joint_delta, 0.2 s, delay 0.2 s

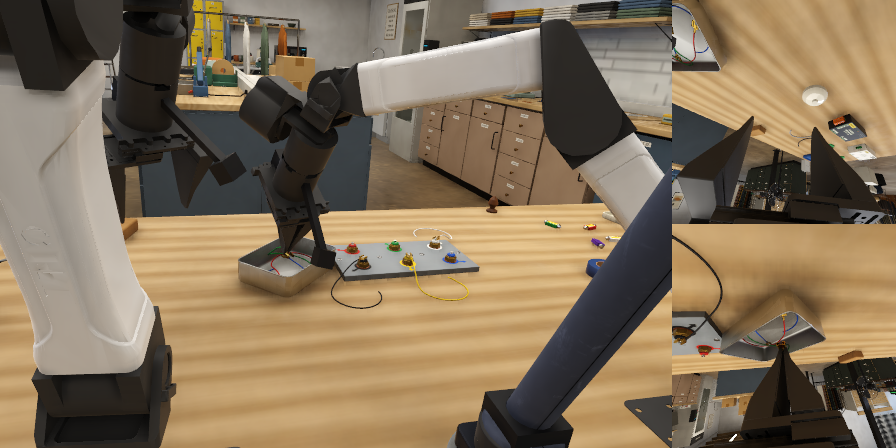R joints 56 45 59 47 111 31, 395 131 62, 55 19 -82, -33 94 -1, 2. L joints 5 -16 111 65 104 37, 309 295 157, 36 22 -91, -56 83 -3, 75. Camera -230 208 338, 91 -22 -35, -21 -98 6

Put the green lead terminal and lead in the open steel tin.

R495526539441487504511
